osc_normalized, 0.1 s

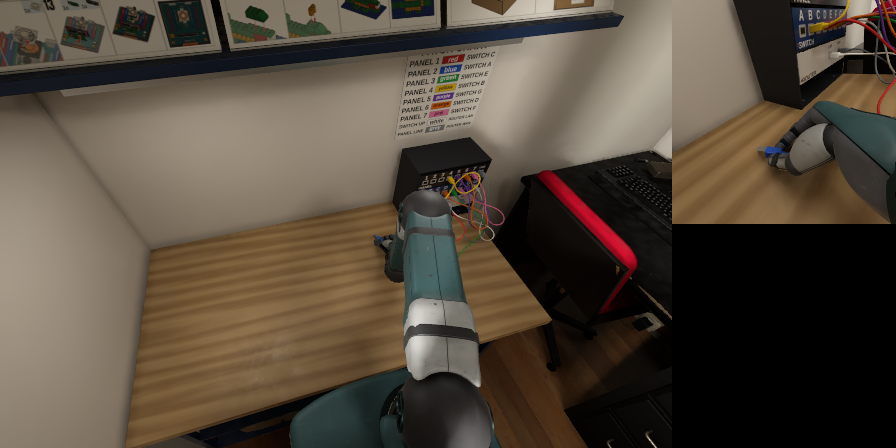R 670 -194 813, 72 31 -62, 39 -92 0, 1, tips 16 34 125, 16 57 127, 7 44 68. Base. Head -15 49. Camera 15 153 1725, 64 -17 -75, -26 -97 0

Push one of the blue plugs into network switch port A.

[-0.007, 0.011, -0.001, 0.026, -0.062, -0.008, 0.99, 0.000, 0.000, 0.000, 0.000, 0.000, 0.000, 0.000, 0.000, 0.000, 0.000, 0.000, 0.000, 0.000, 0.000]
